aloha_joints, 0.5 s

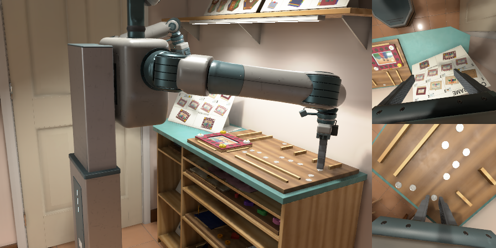R joints 85 47 -98 86 -93 78 -86, 664 -348 43, 0 0 -100, 82 57 0, 30. L joints 108 78 -84 117 93 -95 39, 525 465 314, 30 0 -95, 1 100 0, 128. Torso joints 753. Base. Camera -429 -1198 524, 48 84 -25, 87 -50 2
[1.876, 1.359, -1.470, 2.040, 1.620, -1.659, 0.677, 1.00, 1.476, 0.819, -1.704, 1.492, -1.621, 1.365, -1.497, 0.24, 0.753, 0.000, 0.000, 0.000]

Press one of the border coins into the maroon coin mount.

[1.876, 1.359, -1.470, 2.040, 1.620, -1.659, 0.677, 1.00, 1.456, 0.814, -1.707, 1.481, -1.633, 1.345, -1.500, 0.24, 0.753, 0.000, 0.000, 0.000]
